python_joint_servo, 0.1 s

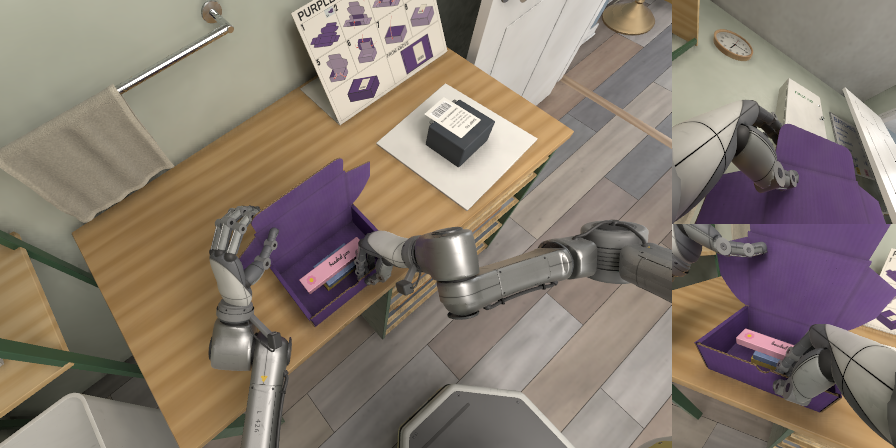R joints 30 28 -53 119 13 -77 79, 570 -11 861, 1 39 -92, 100 -1 0, 0, tips 17 38 133, 24 53 135, 6 56 134, -11 56 132. L joints 31 36 -45 86 37 38 42, 714 103 1034, 41 -91 0, -38 -17 -91, 50, tips 13 -18 134, 24 -84 135, 7 -84 135, -11 -85 132. Torso joints 734. Base. Camera 365 145 1627, 40 -21 -89, -62 -78 -9
right.servo_j([0.523, 0.485, -0.916, 2.072, 0.227, -1.341, 1.381])
right.gripper.move(0.000)
right.move_thumb(0.017, 0.038, 0.133)
right.move_index(0.024, 0.053, 0.135)
right.move_middle(0.006, 0.056, 0.134)
right.move_ring(-0.011, 0.056, 0.132)
left.servo_j([0.547, 0.623, -0.780, 1.504, 0.646, 0.668, 0.731])
left.gripper.move(0.050)
left.move_thumb(0.013, -0.018, 0.134)
left.move_index(0.024, -0.084, 0.135)
left.move_middle(0.007, -0.084, 0.135)
left.move_ring(-0.011, -0.085, 0.132)
torso.move(0.734)
base.move(0.000, 0.000, 0.000)

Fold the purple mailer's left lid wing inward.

right.servo_j([0.518, 0.485, -0.918, 2.063, 0.225, -1.332, 1.378])
right.move_thumb(0.018, 0.053, 0.128)
right.move_index(0.023, 0.044, 0.131)
right.move_middle(0.006, 0.052, 0.132)
right.move_ring(-0.011, 0.052, 0.132)
left.servo_j([0.604, 0.642, -0.853, 1.379, 0.520, 0.875, 0.671])
left.gripper.move(0.049)
left.move_index(0.025, -0.083, 0.136)
left.move_ring(-0.011, -0.085, 0.131)
